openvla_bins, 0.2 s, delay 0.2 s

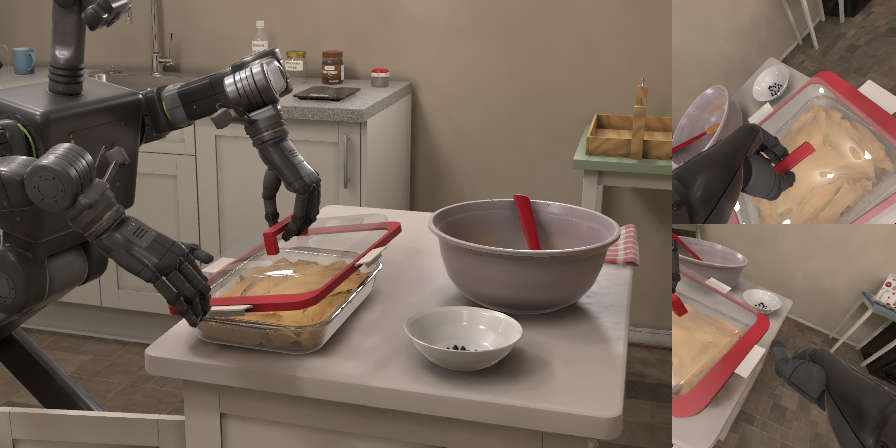R -221 106 1280, 10 84 54, 94 9 -32, 0, tips 63 87 73, 21 93 125, 4 93 125, -12 94 122, -30 103 103. L -85 8 1508, -19 92 35, -86 -33 39, 8, tips 15 -35 124, 21 -60 126, 4 -57 125, -12 -56 122, -28 -60 109. Base. Camera 573, 0 -96 -28

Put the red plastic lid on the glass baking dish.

128 128 128 128 128 128 0 127 127 128 128 128 128 128 128 128 128 128 128 128 128 128 129 134 130 128 128 128 17 128 128 128 128 128 128 128 128 128 128 128 128 128 128 128 128 128 128
